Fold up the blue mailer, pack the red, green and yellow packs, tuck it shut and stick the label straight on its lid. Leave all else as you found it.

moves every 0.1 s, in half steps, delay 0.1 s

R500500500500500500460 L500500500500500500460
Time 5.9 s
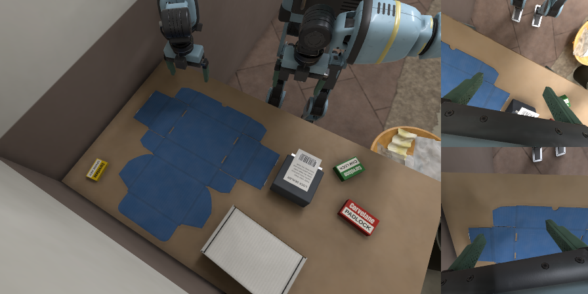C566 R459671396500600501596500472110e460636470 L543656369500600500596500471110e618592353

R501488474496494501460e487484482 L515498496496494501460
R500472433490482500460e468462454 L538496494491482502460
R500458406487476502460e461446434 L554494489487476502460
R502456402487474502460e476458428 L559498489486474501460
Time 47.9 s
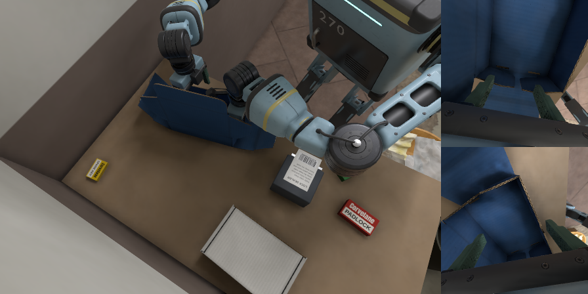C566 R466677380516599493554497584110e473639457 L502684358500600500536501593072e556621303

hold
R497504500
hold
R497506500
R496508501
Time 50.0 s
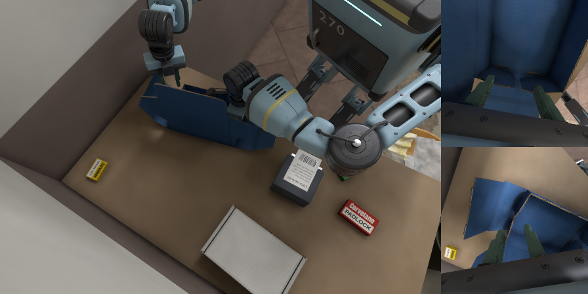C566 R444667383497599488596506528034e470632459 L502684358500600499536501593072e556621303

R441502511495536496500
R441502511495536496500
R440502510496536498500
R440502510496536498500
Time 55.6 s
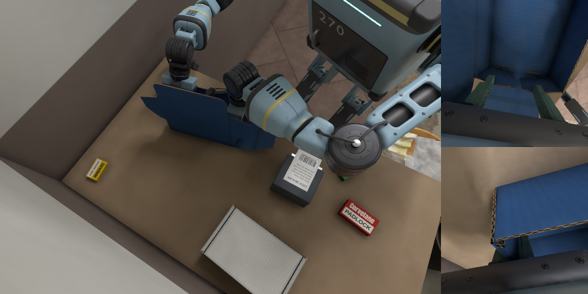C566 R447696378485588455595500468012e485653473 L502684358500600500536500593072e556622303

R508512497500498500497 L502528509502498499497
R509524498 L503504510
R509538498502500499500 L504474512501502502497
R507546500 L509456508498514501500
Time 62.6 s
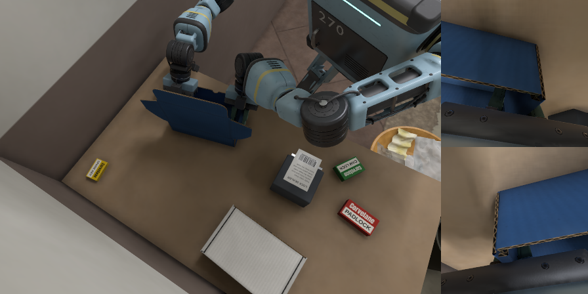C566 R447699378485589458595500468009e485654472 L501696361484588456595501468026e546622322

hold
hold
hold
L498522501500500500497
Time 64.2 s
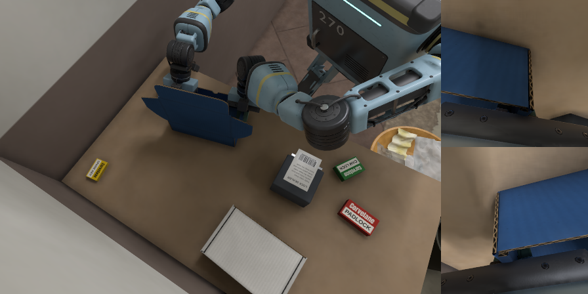C566 R447699378485589457595500468009e485654472 L504699362486590458595500469010e547624321

L496504495
R500512493 L498504491492502503500
R517512490496508501500 L507504480494508502500
R540512487496516501500 L523506463494514502500
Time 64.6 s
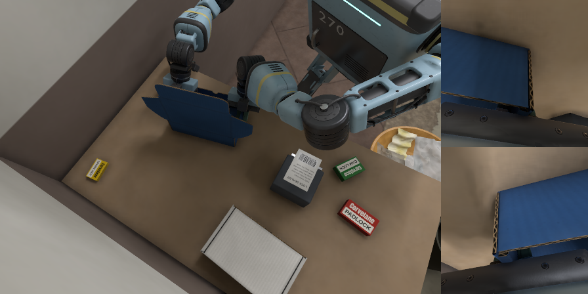C566 R447699378485589457595500468009e485654472 L504699361486590458595500469009e547623321

R562512483497524500500 L536506448496522501500
R577514480497528500500 L543506438496526501500
R585512477496530501500 L544506432497528502500
R588514477496530501500 L541506432497528502500
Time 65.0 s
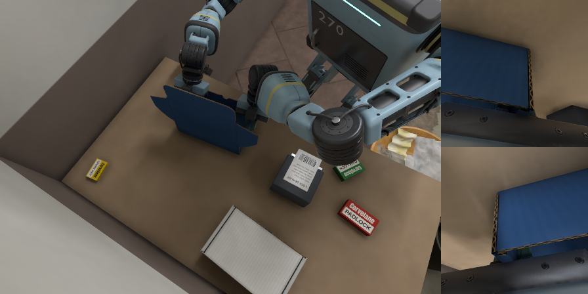C566 R457698376479589459589501455009e489658471 L511699352480589459590500456009e552620309

R586512475496528501500 L540506433497528502500
R586512475496526501500 L539506436497528502500
R575512477496522501500 L533506443497524502500
R560512480496518501500 L525506454497520502500
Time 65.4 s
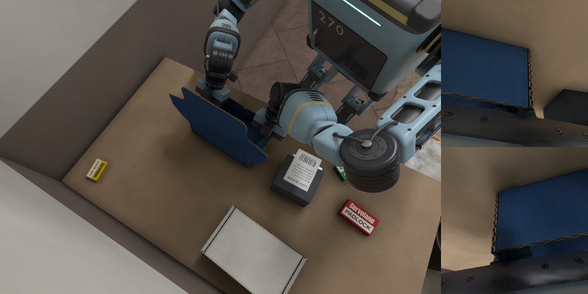C566 R473698372471589465578501437009e496666466 L521699338472589464578500438009e562614294

R536512488 L512506473498512504500
hold
hold
hold
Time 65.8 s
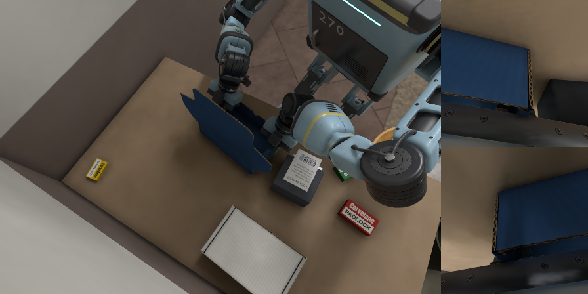C566 R480698370468589467572501430009e500670462 L525699332469589467572500431009e568611288

R506512495497500502521 L496508498497502502521
hold
hold
R504514499 L499508498
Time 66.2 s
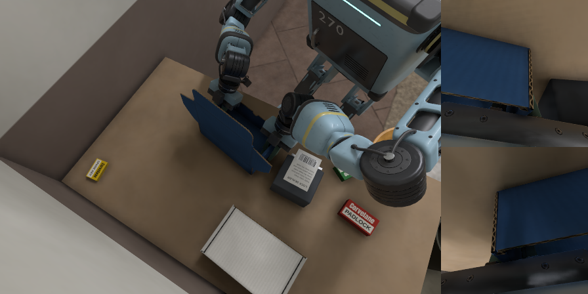C566 R481698370468589467572500431026e500670462 L524699332468589467572500431027e568611288

R504492499 L499488498
R504456499 L499452498
R497420500e475482484 L497420500
R495408504 L501408502
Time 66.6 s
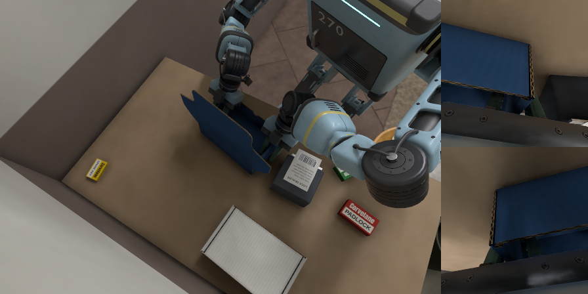C566 R481695370468589467572500431030e500670461 L524695331468589467572500430030e568609287

R481418514502500499500 L509418496500494500500
R458426531506500495500 L521430482503484500500e525452484
R437436547510500493500 L536452471506474501500e535466477
R425444553508498491500e441434539 L546476461506466501500
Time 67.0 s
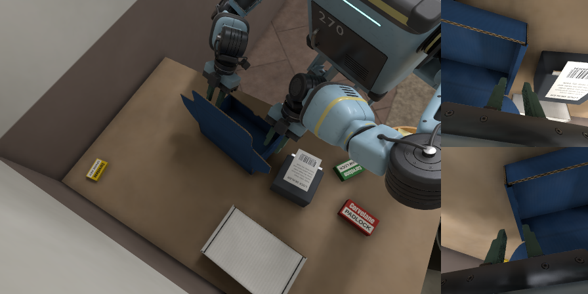C566 R477677373469589468572500431030e492664458 L526677330469589465575501434030e572596284

R422450556508498491500e433412555 L551494457506464498500
R419448558510500490500e440406557 L553500458506462498500
R439462545508500491500e463430540 L553504458506462501500
R471482522e483466520 L553504458506464501500
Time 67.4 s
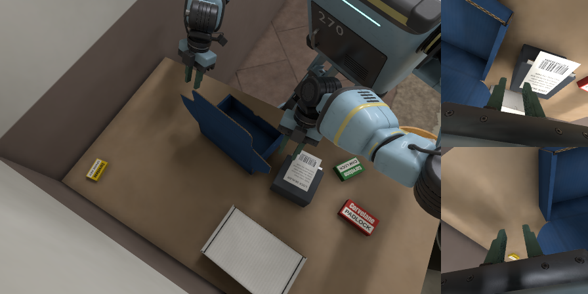C566 R461664385475593474573500431030e479648468 L537673321479590462590503456030e581595278

L553502458506464501500
R502502499 L552500459504462499500
L552500459506462498500
L552502459507464500500
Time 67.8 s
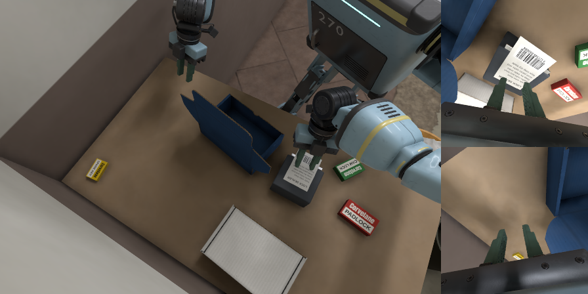C566 R457662388477594475573500432030e477643470 L548673312489592461598505483030e593596272

L555502459506464501500
L553504461504462499500
L550504460504462499500e566500488
L549506461506464501500e567498493
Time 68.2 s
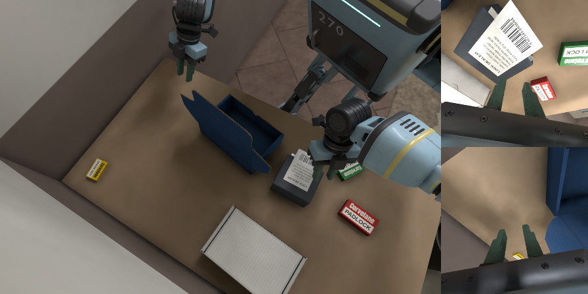C566 R457662388477594475573500431030e477643470 L560674303499593464599505511030e608598268

L550508463506464501500
L550510463507464500500
L547510463507462500500
L545514464504462499500
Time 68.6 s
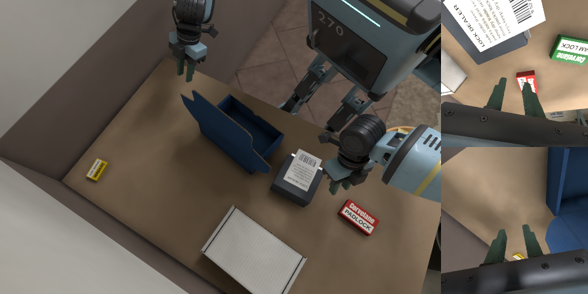C566 R457662388477594475573500431030e477643470 L570675295508595469593504537030e624599267

L545516467504464499500
L545518467506464501500
L545518467506464501500
L545518467504462499500
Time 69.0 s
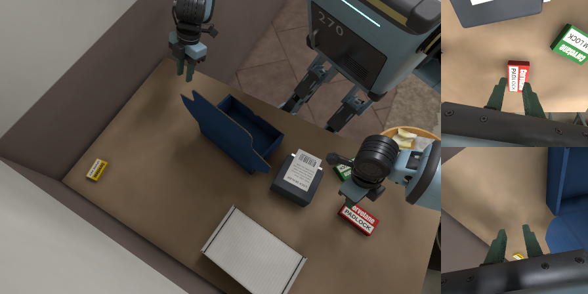C566 R457662388477594475573500431030e477643470 L580678288516596477579502561030e637601268

L532514473504470499500
L516508488
L503502498
hold
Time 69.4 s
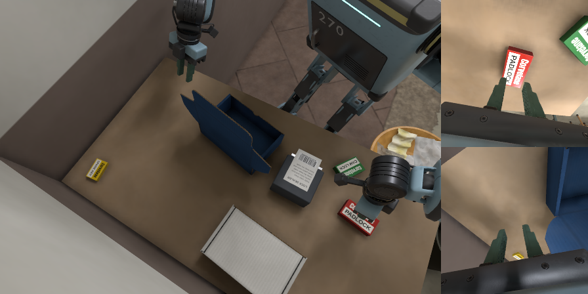C566 R457662387477594475573500431030e477643470 L587681282520597484565500576030e646603270

L498500501500500500500
L500500500
hold
R503496500
L503500500
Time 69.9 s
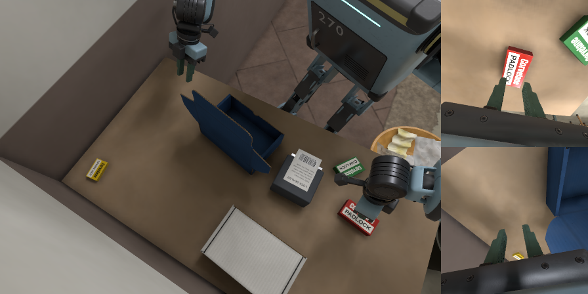C566 R457662388477594475573500431030e477643470 L587681283520597484565500576030e646603270

hold
L500500500
hold
L500500500500500500539
L502514499500502500500
L505532496
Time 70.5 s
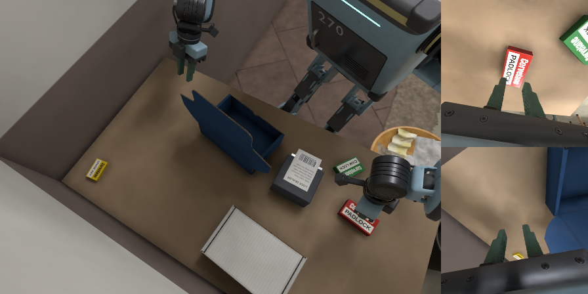C566 R457662388477594475573500431030e477643470 L587681283520597483565500576030e646603270

L506544495500504500500e492508499
L508548494500504500500e489506498
L505546494500504500500
L506544495
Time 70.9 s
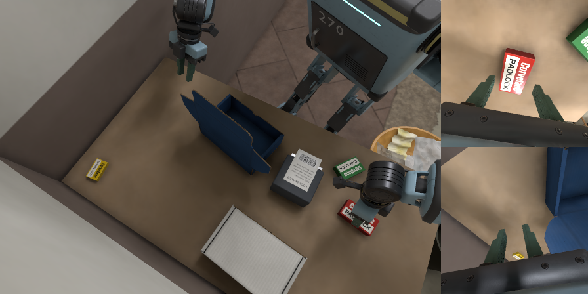C566 R457661388477594475573500431030e477643470 L588689282520597483567500575069e645604270

L506540495
L505538494
L502526496
L502512499
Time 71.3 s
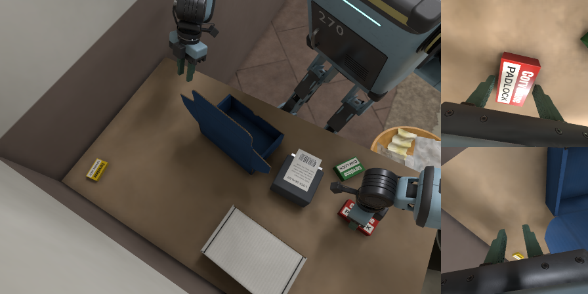C566 R457662388477594475573500431030e477643470 L589698281519597483567499574069e643607269

hold
hold
L500498500500500500495
hold
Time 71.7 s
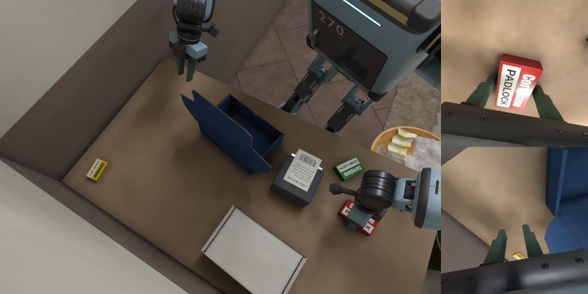C566 R457662388477594475573500431030e477643470 L590700280519597483567500574069e642607269

L500500500500500500495
hold
L500500500500500500495
hold
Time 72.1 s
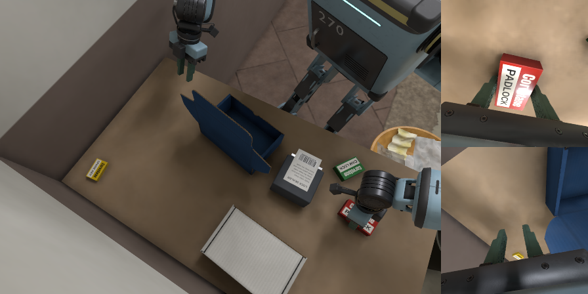C566 R457662388477594475573500431030e477643470 L590700280519597483567500574056e643607269

L500500500500500500495
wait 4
L498478501
L497448502
L482428513500508500500
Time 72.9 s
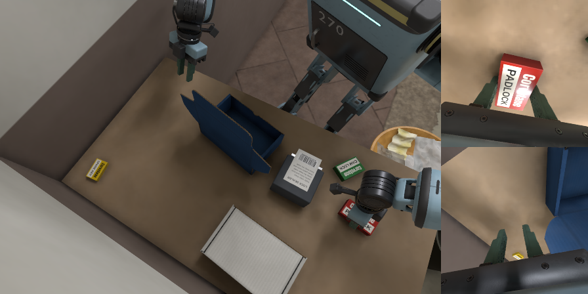C566 R457662388477594475573500431030e477643470 L590698281519597483567499574055e643607270

L464426529500518500500
L445430543500526500500
L429438553500530500500
L420448560500536500500
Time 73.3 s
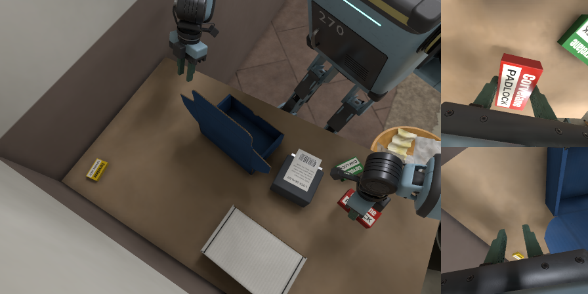C566 R457662388477594475573500431030e477643470 L583683286517597481575500566055e641603269

L416460565500538500500e387474492
L415470566500538500500
L416480565500538500500
L416488565500538500500
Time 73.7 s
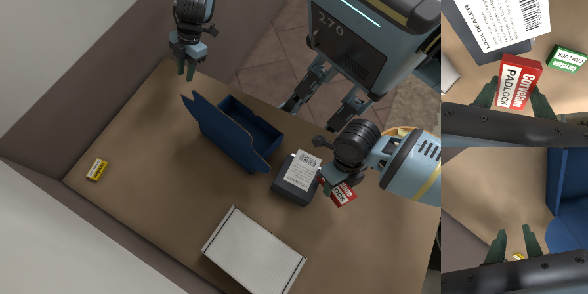C566 R457662388477594475573500431030e477643470 L565674299511597477590500543055e618599267

L415496566500538500500
L413498565500538500500
L415498563501540502500e405492536
L416498565501540502500
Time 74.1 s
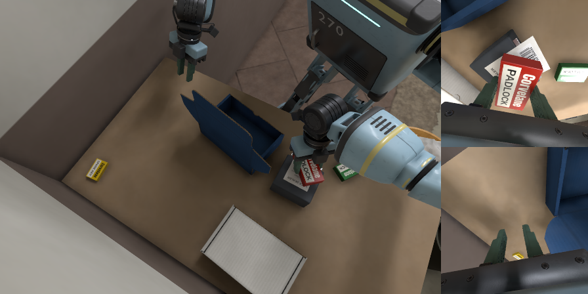C566 R457662388477594475573500431030e477643470 L547673313505597474599499515055e594598272

L416498565500538500500
L415500566500538500500
L415498566501538502500
L416498565501538502500
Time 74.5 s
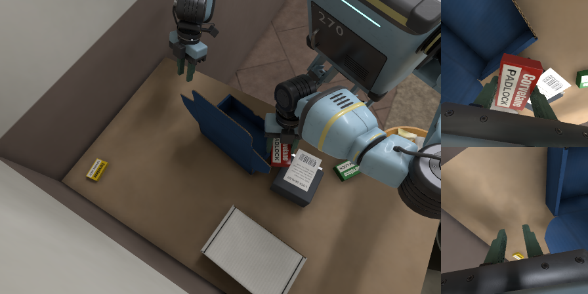C566 R457662388477594475573500431030e477643470 L528673327497597474599499486055e574598282

L416498565501538502500
L415498566498540501500
L415498566498540501500e443498565
L415498566501538502500e447500567
